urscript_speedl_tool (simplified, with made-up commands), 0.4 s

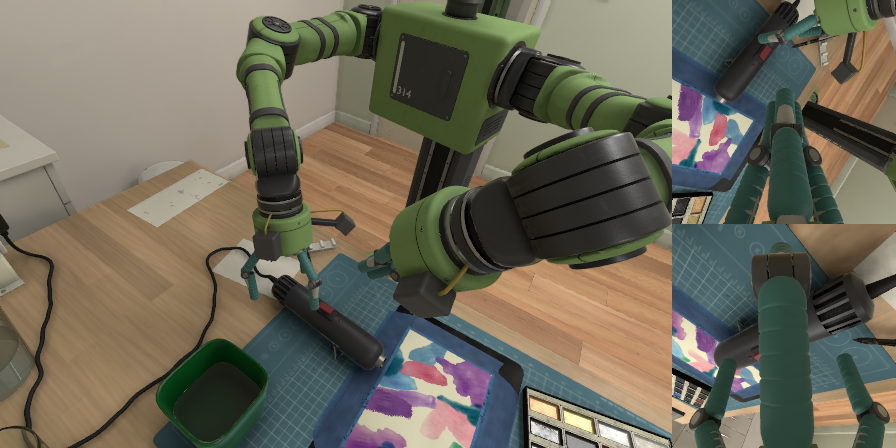R -35 466 367, 12 96 -25, -66 27 70, 102. L 65 295 274, -37 80 48, -50 -60 62, 2. Camera 544, 5 65 76, 100 -8 0

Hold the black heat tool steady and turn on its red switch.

right: speedl(in_tool([-0.015, 0.006, 0.003, -0.05, 0.08, 0.29]), a=5)
right: rq_move(0)
left: speedl(in_tool([-0.004, -0.010, 0.025, -0.07, -0.13, -0.48]), a=5)
left: rq_move(254)
